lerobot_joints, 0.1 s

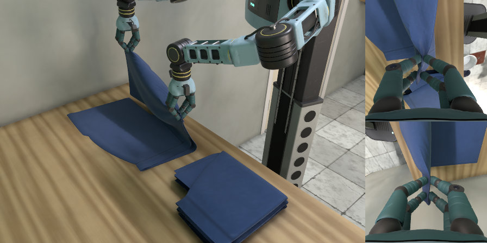R joints 66 37 -59 80 62 -105 29, 556 -251 261, 1 -11 -99, 99 10 0, 0, tips 18 -3 131, 19 12 132, -19 10 132, -19 -6 132. L joints 79 36 -99 96 -101 75 -116, 469 131 155, -1 0 -100, -100 -5 1, 0, tips 19 1 131, 19 -15 132, -19 -22 129, -19 -6 127. Torso joints 870. Base. Camera 796 1049 778, -28 -78 -56, -94 34 -1
{"right_j1.pos": 66.2, "right_j2.pos": 36.6, "right_j3.pos": -58.5, "right_j4.pos": 80.1, "right_j5.pos": 61.9, "right_j6.pos": -105.2, "right_j7.pos": 28.7, "right_grip.pos": 0, "right_thumb_x.pos": 18.3, "right_thumb_y.pos": -2.6, "right_thumb_z.pos": 131.0, "right_index_x.pos": 18.6, "right_index_y.pos": 12.0, "right_index_z.pos": 132.4, "right_middle_x.pos": -18.6, "right_middle_y.pos": 10.4, "right_middle_z.pos": 132.0, "right_ring_x.pos": -18.6, "right_ring_y.pos": -5.7, "right_ring_z.pos": 132.0, "left_j1.pos": 78.9, "left_j2.pos": 36.4, "left_j3.pos": -99.2, "left_j4.pos": 95.9, "left_j5.pos": -100.6, "left_j6.pos": 75.4, "left_j7.pos": -115.7, "left_grip.pos": 0, "left_thumb_x.pos": 18.9, "left_thumb_y.pos": 1.1, "left_thumb_z.pos": 131.0, "left_index_x.pos": 18.6, "left_index_y.pos": -14.6, "left_index_z.pos": 131.7, "left_middle_x.pos": -18.6, "left_middle_y.pos": -21.8, "left_middle_z.pos": 129.1, "left_ring_x.pos": -18.6, "left_ring_y.pos": -5.6, "left_ring_z.pos": 126.9, "t1.pos": 870.3, "forward.pos": 0.0, "left.pos": 0.0, "turn_left.pos": 0.0}

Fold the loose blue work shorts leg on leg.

{"right_j1.pos": 68.7, "right_j2.pos": 30.7, "right_j3.pos": -60.3, "right_j4.pos": 69.6, "right_j5.pos": 59.0, "right_j6.pos": -102.4, "right_j7.pos": 24.9, "right_grip.pos": 0, "right_thumb_x.pos": 18.5, "right_thumb_y.pos": 28.7, "right_thumb_z.pos": 107.0, "right_index_x.pos": 18.6, "right_index_y.pos": -34.8, "right_index_z.pos": 92.5, "right_middle_x.pos": -18.6, "right_middle_y.pos": -35.6, "right_middle_z.pos": 92.3, "right_ring_x.pos": -18.6, "right_ring_y.pos": 38.3, "right_ring_z.pos": 91.0, "left_j1.pos": 78.5, "left_j2.pos": 34.8, "left_j3.pos": -98.9, "left_j4.pos": 91.3, "left_j5.pos": -100.1, "left_j6.pos": 74.8, "left_j7.pos": -118.7, "left_grip.pos": 0, "left_thumb_x.pos": 18.7, "left_thumb_y.pos": -29.6, "left_thumb_z.pos": 107.2, "left_index_x.pos": 18.6, "left_index_y.pos": 31.9, "left_index_z.pos": 94.0, "left_middle_x.pos": -18.6, "left_middle_y.pos": 17.7, "left_middle_z.pos": 106.2, "left_ring_x.pos": -18.6, "left_ring_y.pos": -36.6, "left_ring_z.pos": 95.8, "t1.pos": 870.4, "forward.pos": 0.0, "left.pos": 0.0, "turn_left.pos": 0.0}
